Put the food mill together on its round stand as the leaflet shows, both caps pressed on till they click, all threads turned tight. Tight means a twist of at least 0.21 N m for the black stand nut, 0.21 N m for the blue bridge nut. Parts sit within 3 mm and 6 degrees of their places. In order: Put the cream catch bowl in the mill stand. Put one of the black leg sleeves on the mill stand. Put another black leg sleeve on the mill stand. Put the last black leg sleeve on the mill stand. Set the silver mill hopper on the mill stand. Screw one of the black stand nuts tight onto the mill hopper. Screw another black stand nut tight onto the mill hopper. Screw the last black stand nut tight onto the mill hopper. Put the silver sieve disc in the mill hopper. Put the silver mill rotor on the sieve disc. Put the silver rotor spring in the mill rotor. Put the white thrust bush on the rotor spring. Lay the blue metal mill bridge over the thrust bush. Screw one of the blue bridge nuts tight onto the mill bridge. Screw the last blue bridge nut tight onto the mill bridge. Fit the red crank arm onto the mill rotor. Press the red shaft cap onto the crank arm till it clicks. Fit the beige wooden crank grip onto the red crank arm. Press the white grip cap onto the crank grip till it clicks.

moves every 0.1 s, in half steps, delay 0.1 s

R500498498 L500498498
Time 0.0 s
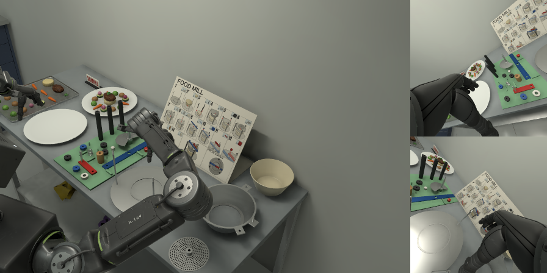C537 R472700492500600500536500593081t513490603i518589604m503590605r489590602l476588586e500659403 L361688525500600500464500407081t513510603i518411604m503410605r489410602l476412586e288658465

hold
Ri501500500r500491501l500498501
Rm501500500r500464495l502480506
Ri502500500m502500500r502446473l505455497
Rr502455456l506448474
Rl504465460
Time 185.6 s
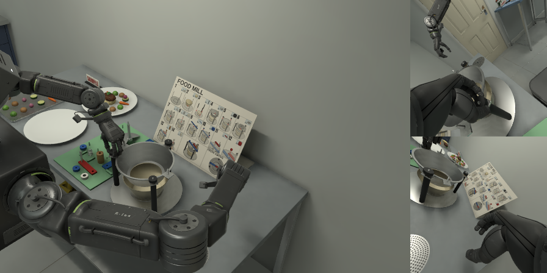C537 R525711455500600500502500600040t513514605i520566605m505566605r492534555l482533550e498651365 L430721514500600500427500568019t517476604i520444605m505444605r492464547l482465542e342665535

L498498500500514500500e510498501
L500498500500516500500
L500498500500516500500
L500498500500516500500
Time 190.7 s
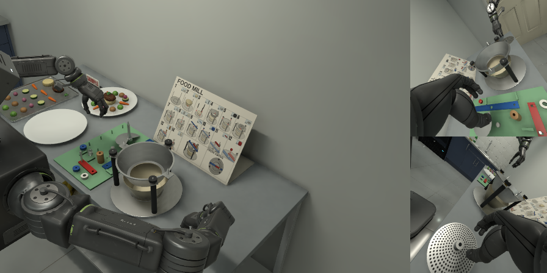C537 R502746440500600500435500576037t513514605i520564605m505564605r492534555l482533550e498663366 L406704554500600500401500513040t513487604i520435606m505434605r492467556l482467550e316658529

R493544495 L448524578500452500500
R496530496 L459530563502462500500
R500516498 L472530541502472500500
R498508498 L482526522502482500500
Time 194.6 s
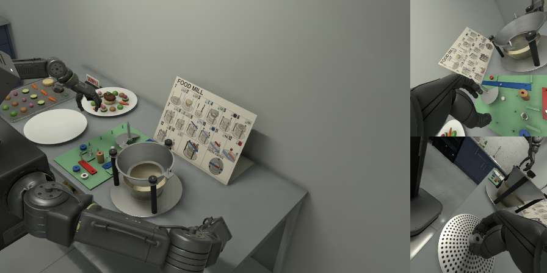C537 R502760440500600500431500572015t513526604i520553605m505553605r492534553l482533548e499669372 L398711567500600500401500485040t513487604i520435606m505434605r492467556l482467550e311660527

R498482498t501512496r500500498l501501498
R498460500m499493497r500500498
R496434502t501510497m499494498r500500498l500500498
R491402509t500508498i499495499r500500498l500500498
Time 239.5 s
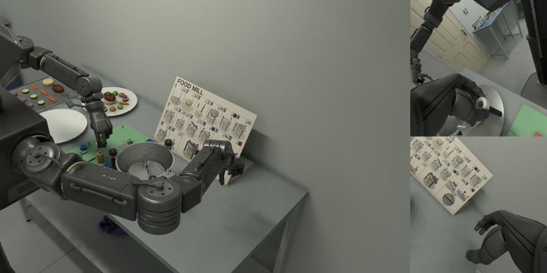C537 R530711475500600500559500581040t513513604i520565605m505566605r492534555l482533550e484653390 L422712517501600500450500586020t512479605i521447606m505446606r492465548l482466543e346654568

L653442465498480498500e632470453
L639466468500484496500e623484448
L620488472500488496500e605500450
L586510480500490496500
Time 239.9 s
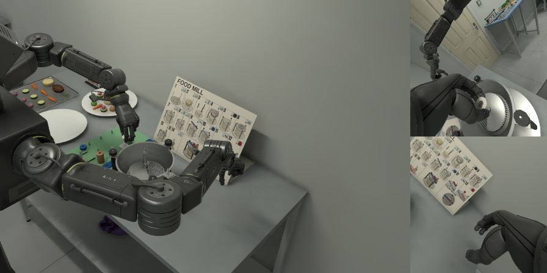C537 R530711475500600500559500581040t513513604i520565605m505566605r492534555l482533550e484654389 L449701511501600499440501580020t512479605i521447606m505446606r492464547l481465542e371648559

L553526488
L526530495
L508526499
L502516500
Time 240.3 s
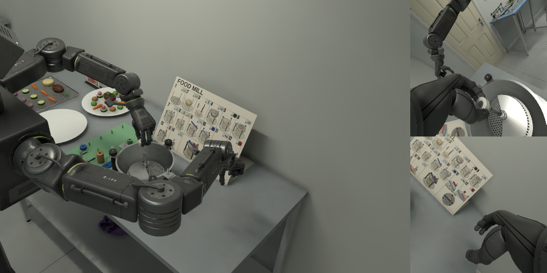C537 R530711475500600500559500581040t513513604i520565605m505566605r492534555l482533550e484654389 L458705509501600499437502578020t512479605i521447606m505446606r492464547l481465542e377651556

L498510500
hold
hold
hold
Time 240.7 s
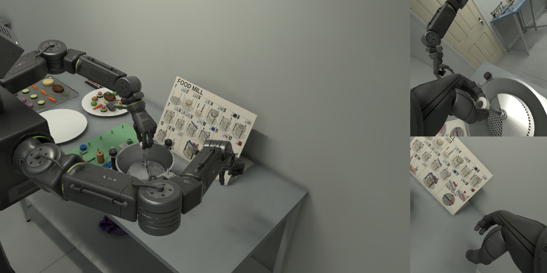C537 R530711475500600500559500581040t513513604i520565605m505566605r492534555l482533550e484654389 L459706509502600499437502578020t512479605i521447606m505446606r492464547l481465542e377652556

hold
hold
hold
L496498498
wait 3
L498500498
L500502498
L500506496
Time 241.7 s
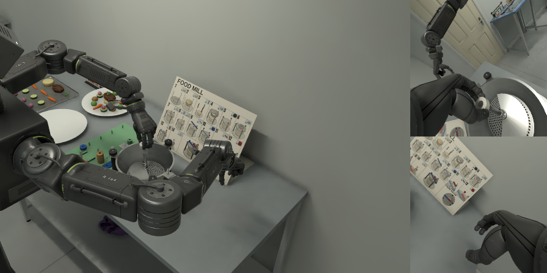C537 R530711475500600500559500581040t513513604i520565605m505566605r492534555l482533550e484654389 L459707509502600499437502578020t512479605i521447606m505446606r492464547l481465542e377652556

L500510498
L498512498
L498514498
L496514498
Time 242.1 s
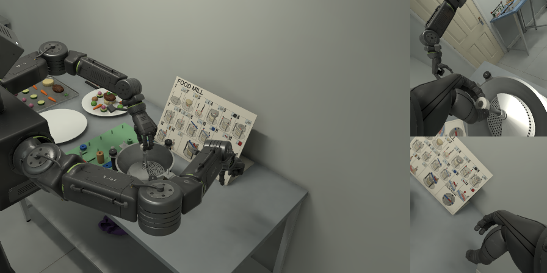C537 R530711475500600500559500581040t513513604i520565605m505566605r492534555l482533550e484654389 L459708508502600499437502578020t512479605i521447606m505446606r492464547l481465542e377653556

L496514500
L496514500
L496514500
L498514500
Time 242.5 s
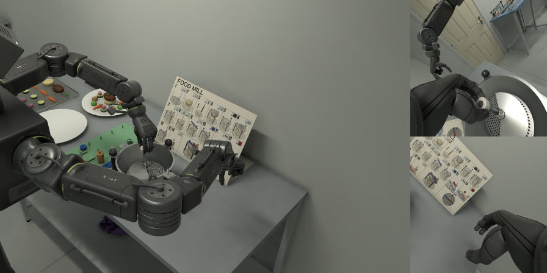C537 R530711475500600500559500581040t513513604i520565605m505566605r492534555l482533550e484654389 L459711508502600499437502578020t512479605i521447606m505446606r492464547l481465542e378655556

L498514498
L498514498
L496514498t500486496i498508497m501506497r500499500
L496512500
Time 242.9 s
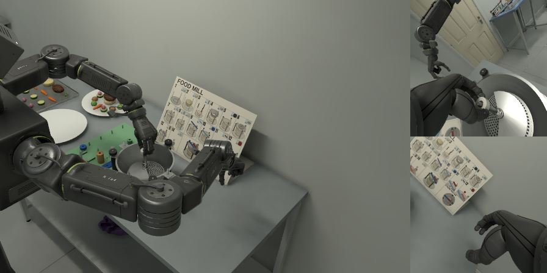C537 R530711475500600500559500581040t513513604i520565605m505566605r492534555l482533550e484654389 L459713508502600499437502578020t512479605i520447606m505446605r492464547l481465542e378656556

L496512500
L496514500
L496514498e508502495
L498514498t503486497m499506498e504504498
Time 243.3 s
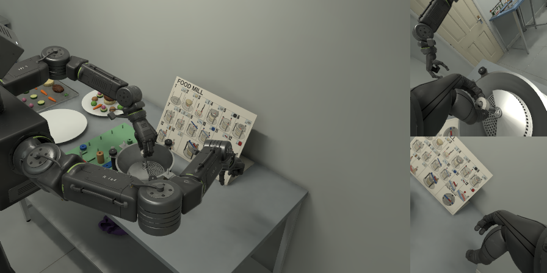C537 R530711475500600500559500581040t513513604i520565605m505566605r492534555l482533550e484654389 L459716508502600499437502578020t511479605i520448605m506445605r492464547l481465542e378657556

L498514498
L498514500
L496514500
L496514500500500500500
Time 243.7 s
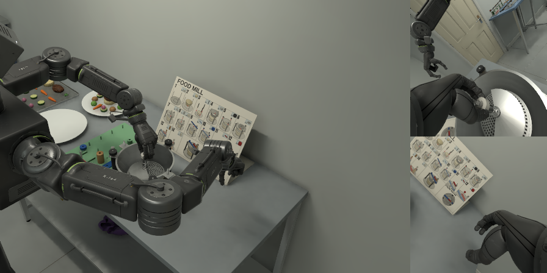C537 R530711475500600500559500581040t513513604i520565605m505566605r492534555l482533550e484653389 L459718508502600499437502578020t512479605i520448605m505446605r492464547l481465542e378658555

L496514500
L496514498
L496514498
L496514498
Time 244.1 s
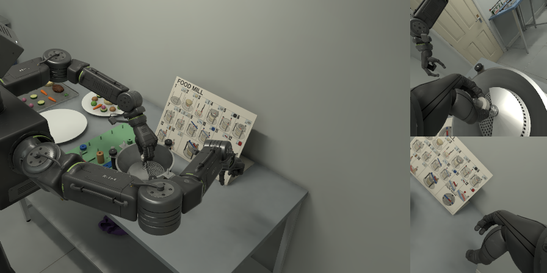C537 R530711475500600500559500581040t513513604i520565605m505566605r492534555l482533550e484653389 L459721508502600499437502578020t512479605i520448605m505446605r492464547l481465542e379660555

L498514500
L498512500
L498512500
L496510500
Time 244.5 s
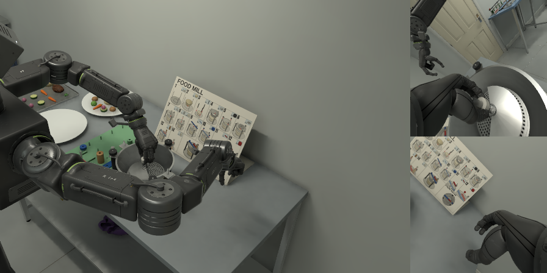C537 R530711475500600500559500581040t513513604i520565605m505566605r492534555l482533550e484653389 L459723508502600499437502578020t512479605i520448605m505446605r492464547l481465542e379661555

hold
hold
hold
hold
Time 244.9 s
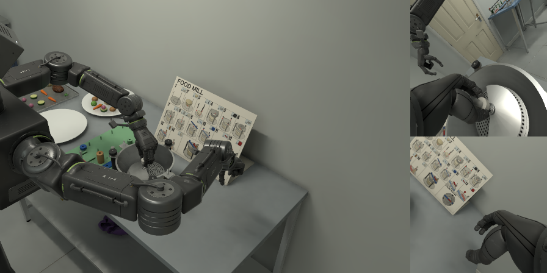C537 R530711475500600500559500581040t513513604i520565605m505566605r492534555l482533550e484653389 L459724508502600499437502578020t512479605i520448605m505446605r492464547l481465542e379662555

Lt501493498i499504499m500503499
Lt500501500i500501500m500501500
Li500499500m500499500
Lt500501500i500498500m500498500
Lt500501500i500497500m500497500
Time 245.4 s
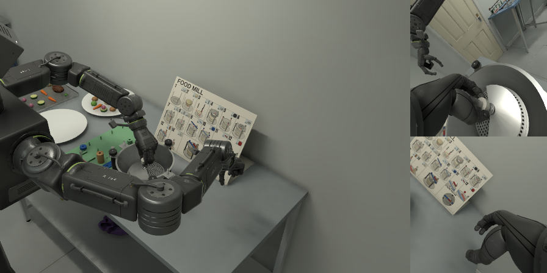C537 R530711475500600500559500581040t513513604i520565605m505566605r492534555l482533550e484653389 L459724508502600499437502578023t512481605i520447606m505445605r492464547l481465542e379662555

Lt500502500i500497500m500497500
Lt501507500i500490500m500492500r500502502l500501503
Lt501505500r500501503l500501502
Lr500502506l501502505
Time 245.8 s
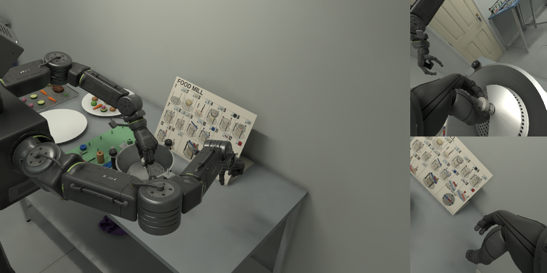C537 R530711475500600500559500581040t513513604i520565605m505566605r492534555l482533550e484653389 L459724508502600499437502578033t512485605i520440606m505439605r492465548l481465544e379662555

Lr500501504l500501502
Lr500500502l501501504
Lr500500502l500501503
L498494498
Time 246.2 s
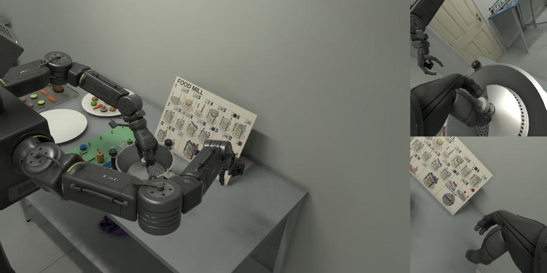C537 R530711475500600500559500581040t513513604i520565605m505566605r492534555l482533550e484653389 L459724508502600499437502578039t512487605i520435606m505436605r492466552l482467547e379662555

L498484498
L496468498t500499500r500500502
L496452500l501500501e500472502
L496448500e500466500
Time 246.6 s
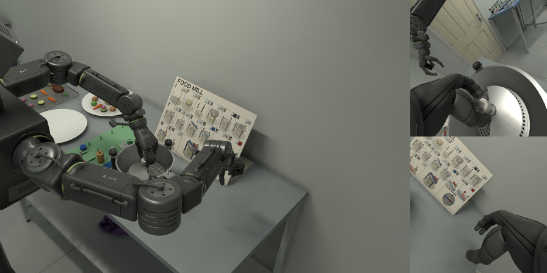C537 R530711475500600500559500581040t513513604i520565605m505566605r492534555l482533550e484653389 L459722508502600499437502578039t512487605i520435606m505436605r492466554l482468549e379661555

L496454500e500472500
L496468498
hold
hold
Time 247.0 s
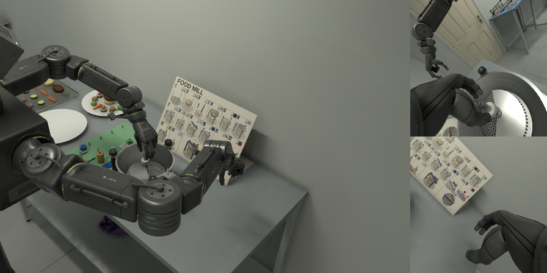C537 R530711475500600500559500581040t513513604i520565605m505566605r492534555l482533550e484654389 L459715508502600499437502578038t513486605i520435606m505436605r492466555l482468550e378656555

hold
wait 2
Lt500503500i499496500m500503498
Lt500510501i497488501m499517489
Lt500518500i495481500m499523476
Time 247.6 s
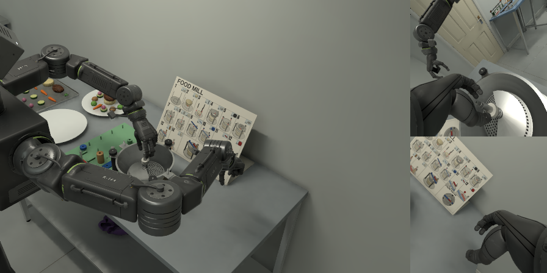C537 R530711475500600500559500581040t513513604i520565605m505566605r492534555l482533550e484654389 L459714508502600499437502578039t512487605i519433606m505437604r492466555l482468550e378656555

Lt500521498i494480498m500523465
Lt500516497m501512469
Lt500509498m501505481
hold
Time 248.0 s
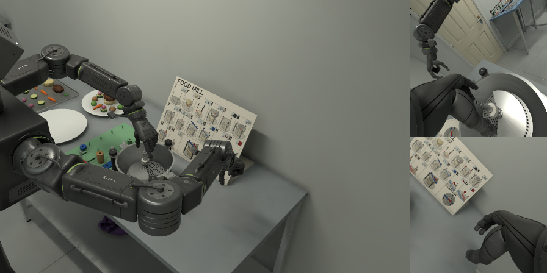C537 R530711475500600500559500581040t513513604i520565605m505566605r492534555l482533550e484654389 L459714508502600499437502578059t512508603i513412604m505463567r492466555l482468550e378656555

Lm500500497
Lm500500499
Lt500492502i499502501
Lt500489499i499508501
Lt500486493i499511496
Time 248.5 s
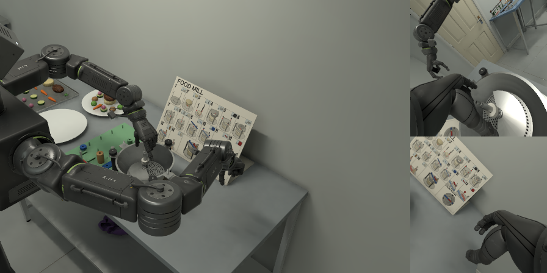C537 R530711475500600500559500581040t513513604i520565605m505566605r492534555l482533550e484654389 L459714508502600499437502578057t512507604i513413604m505463563r492466555l482468550e378656555

Lt500488488i500512492
Lt501490488i501512487
Lt501490492i501510490
Lt500496496i501509494
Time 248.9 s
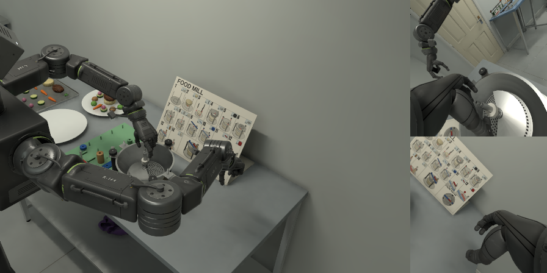C537 R530711475500600500559500581040t513513604i520565605m505566605r492534555l482533550e484654389 L459714508502600499437502578033t513491593i513430595m505463563r492466555l482468550e378656555

Lt500498498i500503498
Lt500499499
Lt500496499i500502499m500500499r500500499l500499499
Lt500499500i500502500m500500499r500501500l500499500
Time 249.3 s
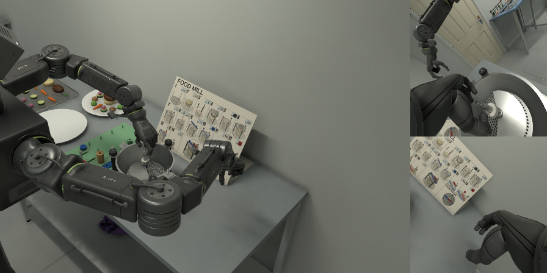C537 R530711475500600500559500581040t513513604i520565605m505566605r492534555l482533550e484654389 L459714508502600499437502578026t513487590i513435591m505463563r492466555l482468550e378656555

hold
L498498500t500498500i500504499m500500499r500500499l500500499
L507498505t500501500i500501500m500500501r499500500l500501500
L517498512500498500500t500498500i500503500m500500499r500500499l500500499
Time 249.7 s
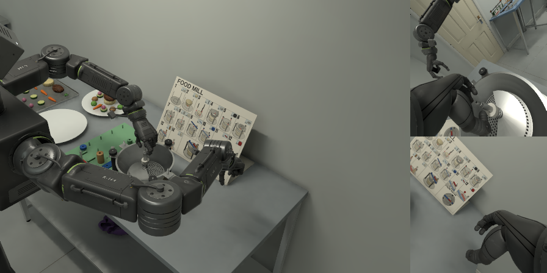C537 R530711475500600500559500581040t513513604i520565605m505566605r492534555l482533550e484654389 L460714509502600499437502578022t513485590i514439591m505463562r492466555l482467549e378656555

L530500531t500500501i499498501m500500501r500500501l500500501
L536502552500496500500
L523504580500494500500
L502510604500494500500i500499500
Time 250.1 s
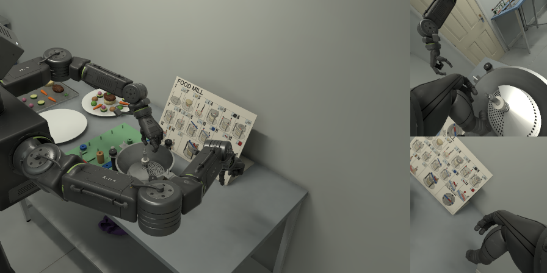C537 R530711475500600500559500581040t513513604i520565605m505566605r492534555l482533550e484654389 L465715515501600499436502577023t513485591i513437592m505463562r492466556l482467550e380659554

L468518626500492500500e455520529
Re502496504 L439530638502492500500e436520539
L417542638502490502500e420520543
L406554631502490502500e416530540
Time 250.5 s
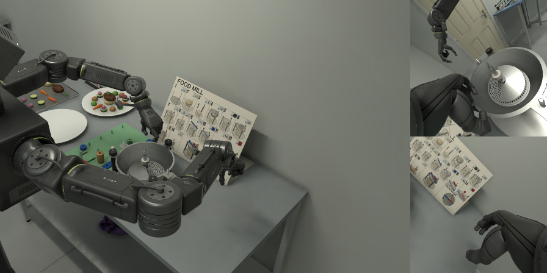C537 R530711475500600500559500581040t513513604i520565605m505566605r492534555l482533550e484654389 L458718536501600499433502574023t513485591i513437592m505463562r492466556l482467550e371662560

L401574620502488502500e415540534
L403588608502490502500e422544525
L414606590502490502500
L427614571502492502500
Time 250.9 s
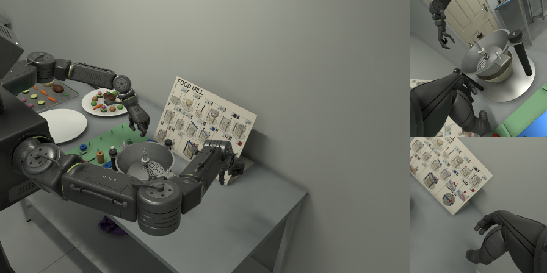C537 R530711475500600500559500581040t513513604i520565605m505566605r492534555l482533550e484654389 L444732555500600499428501570023t513485591i513437592m505463562r492466556l482467550e358669565

L447612548502492502500
L463604530
L478584517500496500500
L489564507500496500500
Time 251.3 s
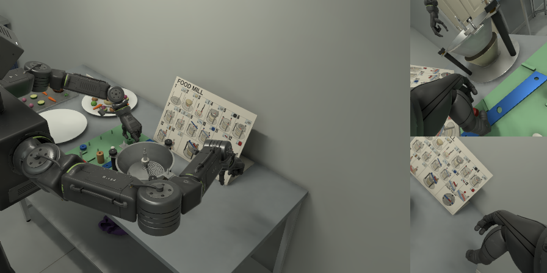C537 R530711475500600500559500581040t513513604i520565605m505566605r492534555l482533550e484654389 L437749561500600500426500567023t513485591i513437592m505463562r492466556l482467550e354679564

L494544501
L498528498
L498516498e509504495
L498508500
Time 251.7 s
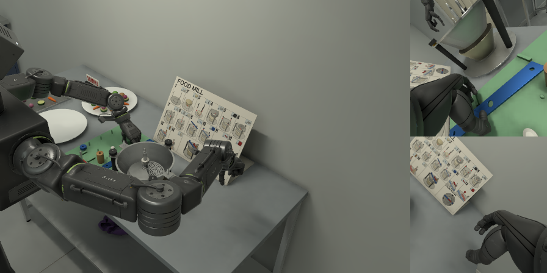C537 R530711475500600500559500581040t513513604i520565605m505566605r492534555l482533550e484654389 L437755562500600500425500566023t513485591i513437592m505463562r492466556l482467550e355682562

hold
hold
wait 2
L496506498
L496514498
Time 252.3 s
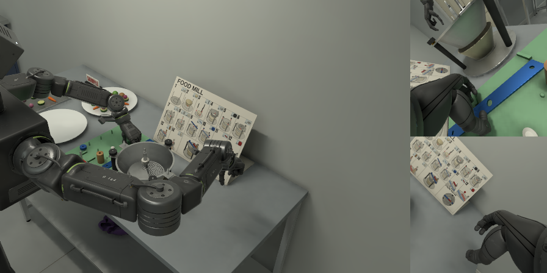C537 R530711475500600500559500581040t513513604i520565605m505566605r492534555l482533550e484654389 L437756562500600500425500566023t513485591i513437592m505463562r492466556l482467550e355682562

L496526500
L498534500502502498500
L498534498
L496526498
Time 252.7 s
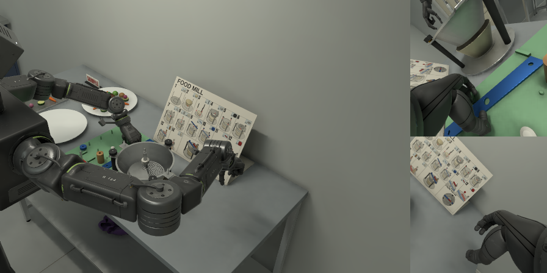C537 R530711475500600500559500581040t513513604i520565605m505566605r492534555l482533550e484654389 L437760562500600500425500567023t513485591i513437592m505463562r492466556l482467550e357685561

L496514500
hold
hold
hold
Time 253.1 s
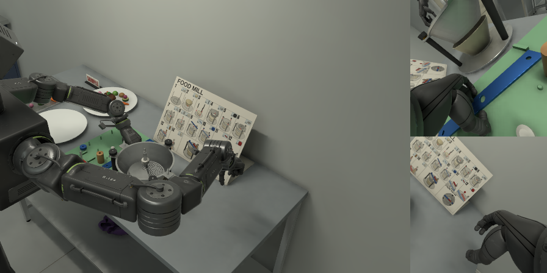C537 R530711475500600500559500581040t513513604i520565605m505566605r492534555l482533550e484654389 L437762562501600501426500567023t513485591i514436591m505463562r492466556l482467550e357686560

Lt501500500
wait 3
L496500498
hold
hold
Li499500501
hold
hold
Lt500495500i500505501
hold
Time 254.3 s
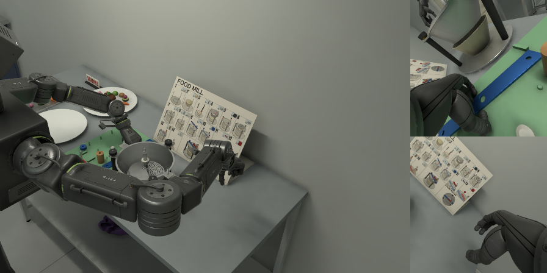C537 R530711475500600500559500581040t513513604i520565605m505566605r492534555l482533550e484654389 L437762562501600501426500567023t514485591i513437591m505463562r492466556l482467550e357686560

Lt500495500
Li500505500
Li500505500
Lt500503500i500501500
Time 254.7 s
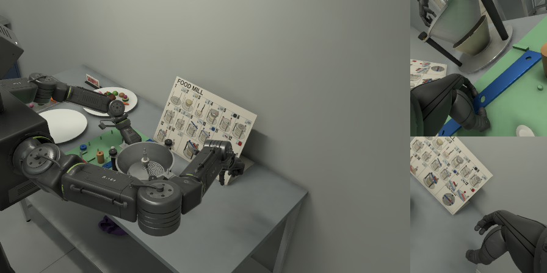C537 R530711475500600500559500581040t513513604i520565605m505566605r492534555l482533550e484654389 L437762562501600500426500567015t514480591i514443592m505463562r492466556l482467550e357686560

Lt500494497i501507497m500500499r500500499l500500499
Lt502485494i503514493m500500497r500500497l500500498
Lt502478490i504519489l501500498
Lt502479491m500500497l501500498
Lt502478490i503521489m500500497r500500498l501500498
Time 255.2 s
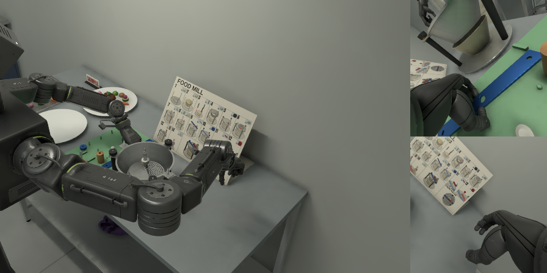C537 R530711475500600500559500581040t513513604i520565605m505566605r492534555l482533550e484654389 L436762562500600501426500567014t514480590i515443591m505463560r492466553l482467548e357686560

L498500500i504521489r500500498
L498502500i504521488m500500497r500500498l500500498
Lr500500498l500500498
hold
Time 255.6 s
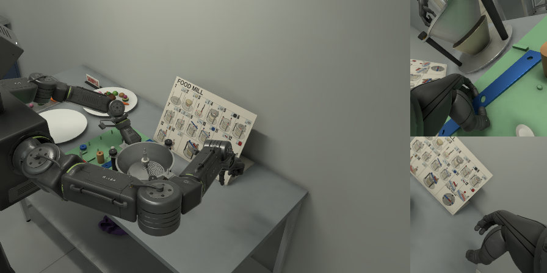C537 R530711475500600500559500581040t513513604i520565605m505566605r492534555l482533550e484654389 L436762562500600501426500567014t514479591i514443591m505463556r492466551l482467546e357686560

Lt503478489m500500498r500500498l500500498
L498500498
hold
Lm500499498r500499499l500499499
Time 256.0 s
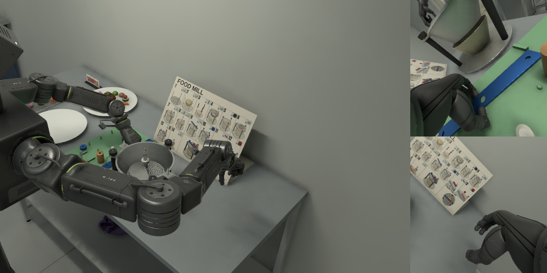C537 R530711475500600500559500581040t513513604i520565605m505566605r492534555l482533550e484654389 L436762562500600501426500567014t514479591i514443591m505463554r492467549l482467544e357686560

hold
hold
L496498500
L496492500r499499499l500499499
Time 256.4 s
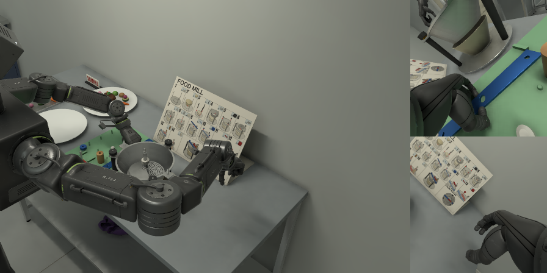C537 R530711475500600500559500581040t513513604i520565605m505566605r492534555l482533550e484654389 L436762562500600501426500567014t515479591i514443591m505462553r492466548l482466544e357686560

L498482500
L498472498
L498464498
L496462498
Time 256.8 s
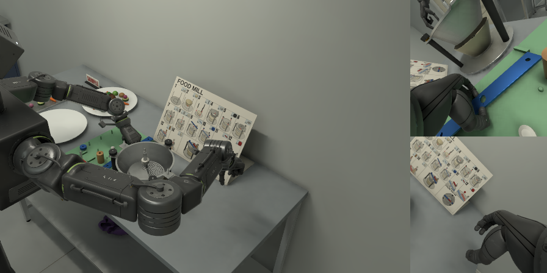C537 R530711475500600500559500581040t513513604i520565605m505566605r492534555l482533550e484654389 L436759562500600501426500567014t515479591i514444591m505462553r491465547l482465543e356684561

L498466500
L498476500
L498486500
hold
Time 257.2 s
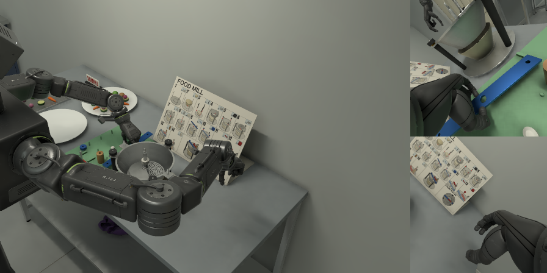C537 R530711475500600500559500581040t513513604i520565605m505566605r492534555l482533550e484654389 L437755562500600501426500567014t515479592i514444591m505462553r491465547l482465543e355682562

hold
hold
L494486499
L490472497
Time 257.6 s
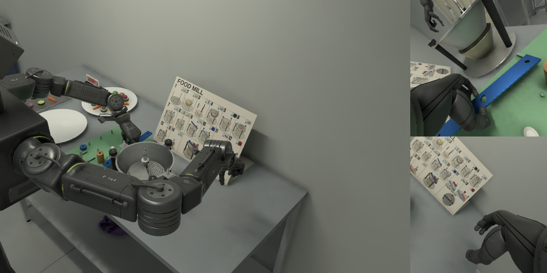C537 R530711475500600500559500581040t513513604i520565605m505566605r492534555l482533550e484654389 L437754562500600501426500567014t515479592i514444591m505462553r491465547l482465543e354682562

L483446492e482464516
L476422487
L471396479
L469380473t500478487r500499499
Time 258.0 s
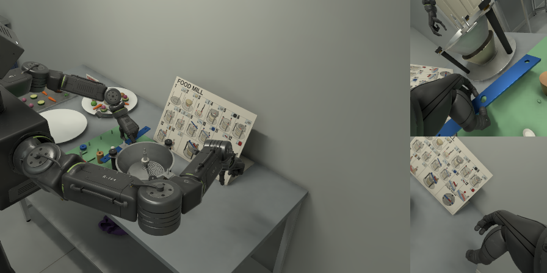C537 R530711475500600500559500581040t513513604i520565605m505566605r492534555l482533550e484654389 L434744560501600501426500567014t515479592i514444591m505462553r491465547l482465543e349675566

L472372467498496502500e454428517
L478374462498490502500e459428513
L483386460496478502500e467426510
L491400457496466500500e470432505
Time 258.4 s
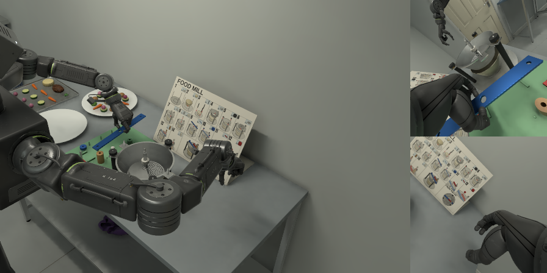C537 R530711475500600500559500581040t513513604i520565605m505566605r492534555l482533550e484654389 L431726556500600501424500565014t514479592i514443592m505462553r491464547l482465543e343666568

L497414458496456500500
L501422458496452500500
L505432457496450502500
L509438455494450503500
